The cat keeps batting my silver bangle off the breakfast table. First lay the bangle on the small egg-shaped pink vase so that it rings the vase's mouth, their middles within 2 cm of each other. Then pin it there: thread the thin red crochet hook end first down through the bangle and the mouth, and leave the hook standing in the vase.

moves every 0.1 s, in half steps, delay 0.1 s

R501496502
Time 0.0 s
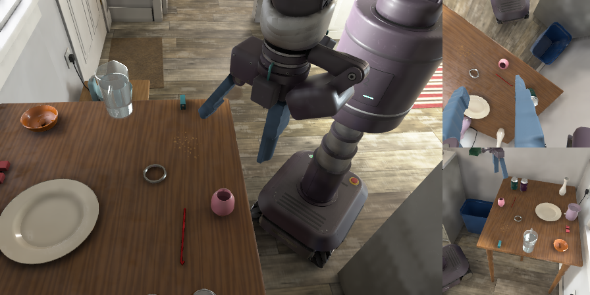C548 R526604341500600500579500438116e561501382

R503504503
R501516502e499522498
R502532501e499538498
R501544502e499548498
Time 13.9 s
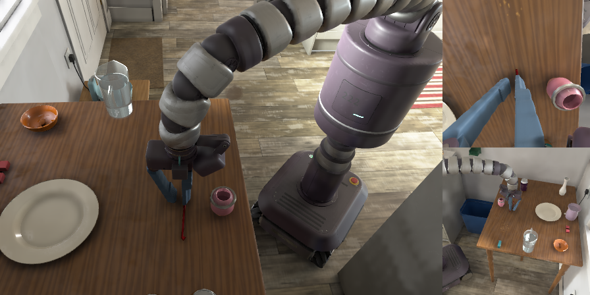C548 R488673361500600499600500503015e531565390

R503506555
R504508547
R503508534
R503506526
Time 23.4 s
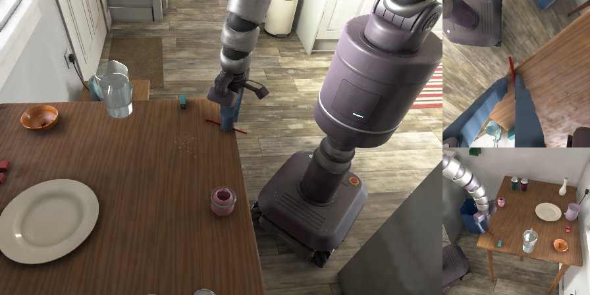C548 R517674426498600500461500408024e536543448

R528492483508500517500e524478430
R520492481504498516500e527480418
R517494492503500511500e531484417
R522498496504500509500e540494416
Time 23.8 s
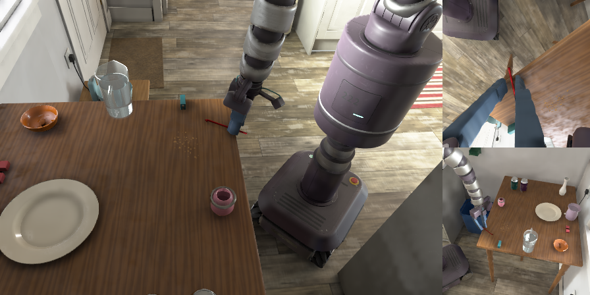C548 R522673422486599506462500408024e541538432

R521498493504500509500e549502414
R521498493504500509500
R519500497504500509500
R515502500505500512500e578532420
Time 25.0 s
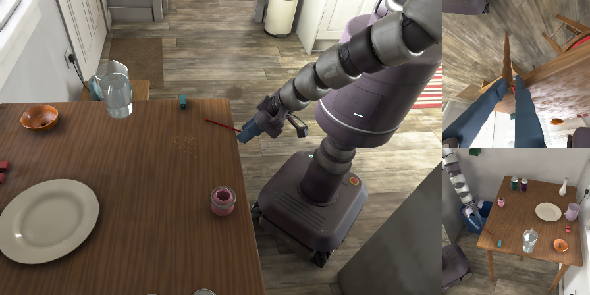C548 R528678421454587519461500408024e594564384

R495500505500500500500
hold
R495500505500500500476
hold
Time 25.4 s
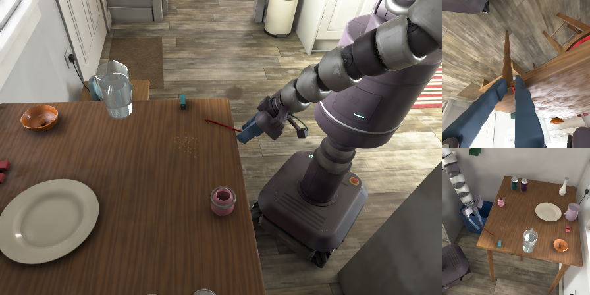C548 R528678421454587519461500408023e595565384

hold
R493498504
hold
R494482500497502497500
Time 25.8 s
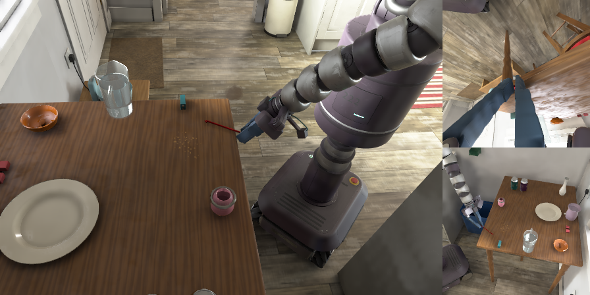C548 R528678421454587519462500408006e595565384

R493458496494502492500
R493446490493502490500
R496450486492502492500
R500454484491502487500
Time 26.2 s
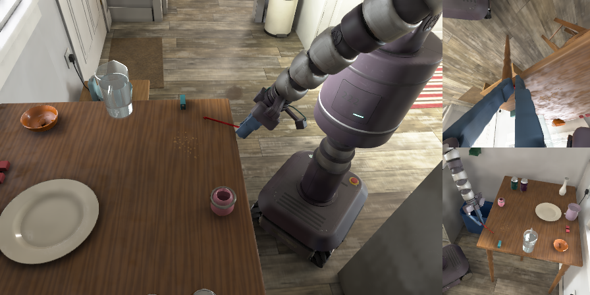C548 R527671420460590517460499408007e585552388

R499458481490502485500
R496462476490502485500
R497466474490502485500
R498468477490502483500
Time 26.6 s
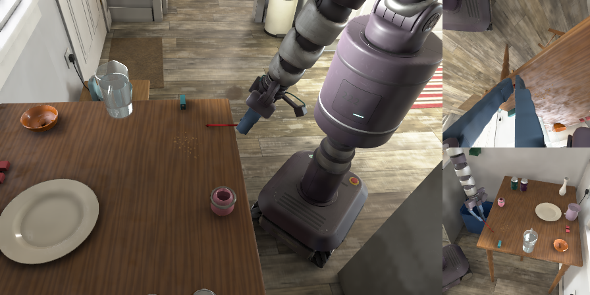C548 R527663415471595511458498409008e569533400

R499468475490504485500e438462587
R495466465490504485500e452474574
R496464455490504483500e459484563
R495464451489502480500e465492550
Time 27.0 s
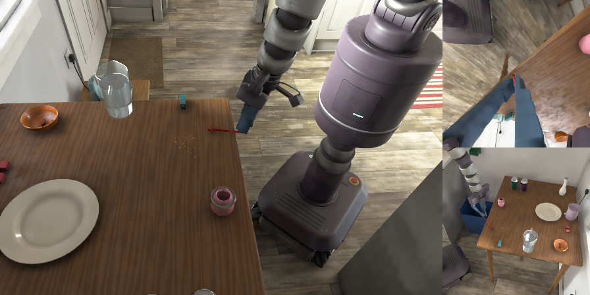C548 R526656408484599504456496410000e555523419

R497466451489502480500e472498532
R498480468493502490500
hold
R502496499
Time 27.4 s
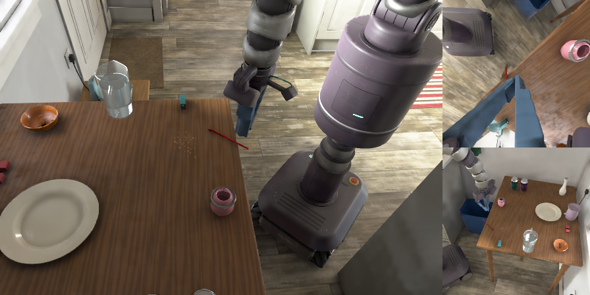C548 R525651400495600498454496411000e549523427

hold
R501500504500500500524
R491520518501502498500
R481538532501506496500
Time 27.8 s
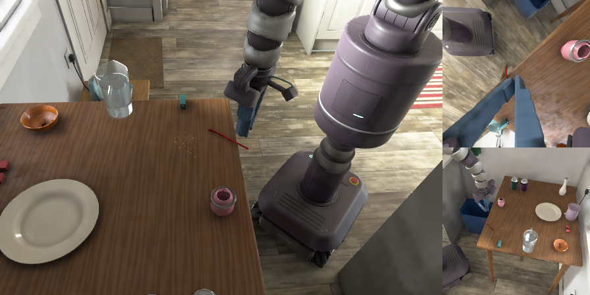C548 R525652401495600498454496411009e549523427

R473552544502508494500
R471560550502508494500
R478556540501506496500
R486548527
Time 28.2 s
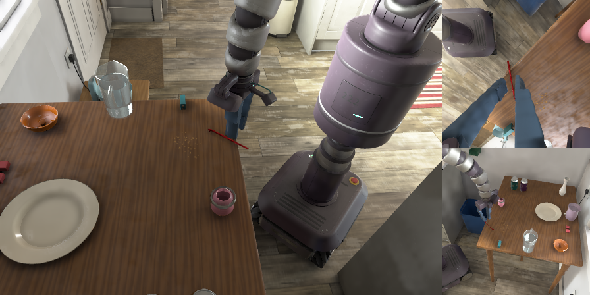C548 R518666410501600499449500414024e539536433

R494540513
R499532504501500502500
R503522503
R509510507
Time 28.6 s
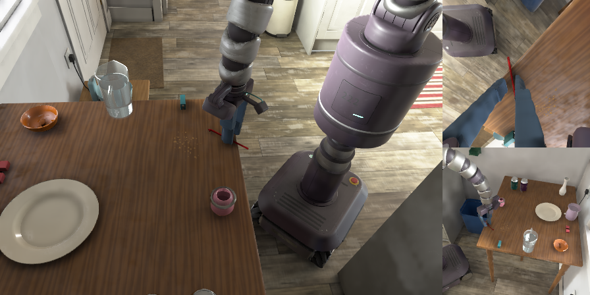C548 R517673412501600500448500414024e536541433

R509502511499492502500
R510498515500484500500
R511498520500478500500
R511498520500474500500
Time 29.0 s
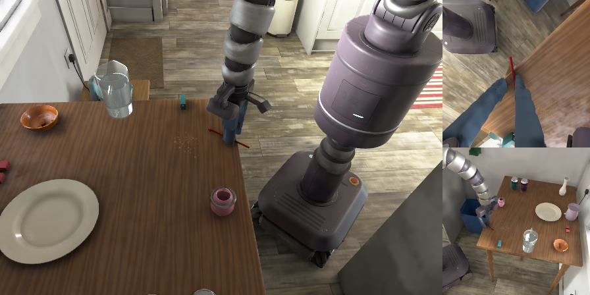C548 R519674415500600500457499410024e536542435

R511498513500478500500
R508498508500486500500
R505498505502492501500
hold
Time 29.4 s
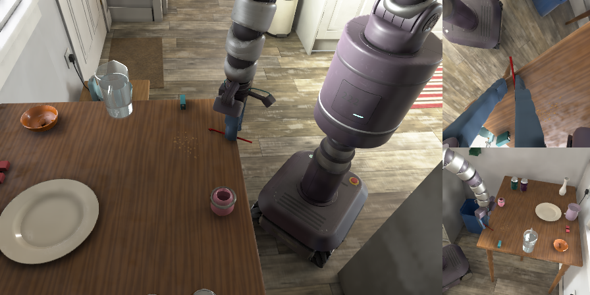C548 R520674417500600500468499405024e537541437

R502498501500500500500
hold
R504498499
R510498493
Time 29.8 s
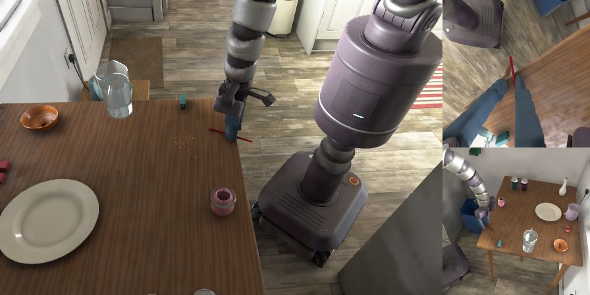C548 R520674417500600500469500405024e537541437

R518496486501500502500
R523494486504500509500
R520494487504500516500e529482440
R523494492504500516500e540484430
